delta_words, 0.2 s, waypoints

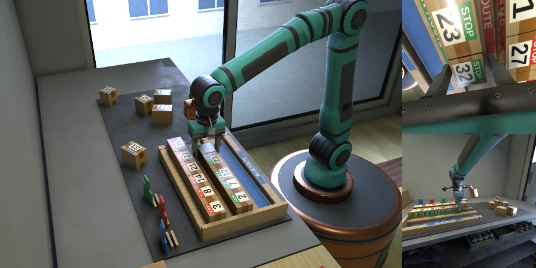R 21 779 1043, -1 100 1, -93 0 -37, 66. Camera 852, 0 56 83, 100 0 0

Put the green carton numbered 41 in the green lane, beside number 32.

R up 7 near 1 tipaway 0
